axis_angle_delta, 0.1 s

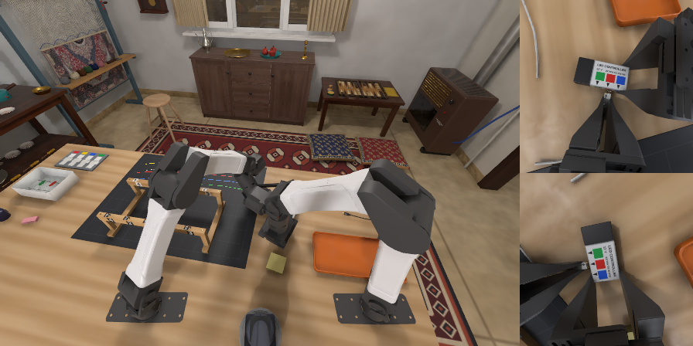R 308 -81 875, 19 -6 -98, -51 -86 -4, 40. L 349 -55 874, -28 -48 -83, -86 52 -1, 9. Camera -79 1 1508, 71 0 -71, 1 -100 0

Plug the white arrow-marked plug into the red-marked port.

right gripper: 3.0
left position: 0.0 -0.1 0.0; gripper: 0.0
